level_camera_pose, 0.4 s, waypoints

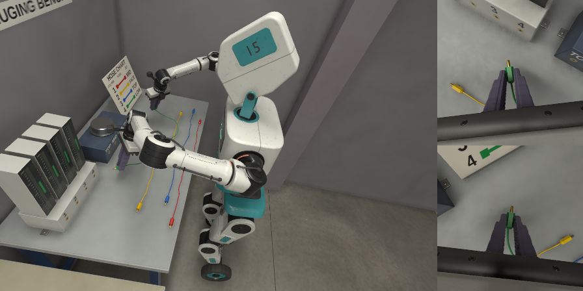R -241 837 1131, -24 94 24, 70 0 71, 16. L -292 836 665, -29 94 -18, -53 0 85, 16. Base. Camera 946, 12 69 72, 98 -18 0
R440709533476594524570500571016 L427709416471594482447500585016 B500500500

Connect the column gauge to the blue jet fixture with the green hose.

R430711499468594511534500594000 L421711411466594495486500599000
